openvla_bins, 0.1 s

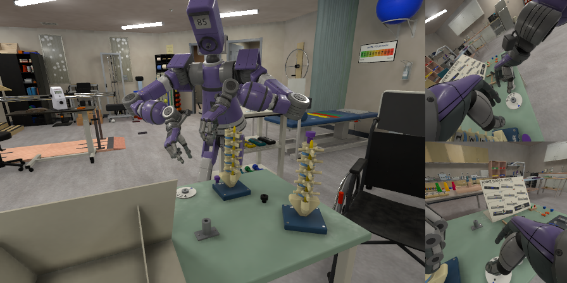R -111 66 929, 54 84 -1, -42 26 -87, 28, tips 15 17 125, 15 76 125, 6 43 74, -10 40 66. L -12 -19 960, 1 97 26, 75 -18 63, 31, tips 15 -24 125, 24 -69 126, 6 -70 126, -10 -40 66. Base. Camera 473, -2 -96 -28

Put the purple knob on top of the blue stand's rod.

128 128 128 128 128 128 76 128 128 128 128 128 128 128 128 128 128 128 128 131 144 135 129 124 126 82 128 128 128 128 128 128 128 128 128 128 128 128 128 128 128
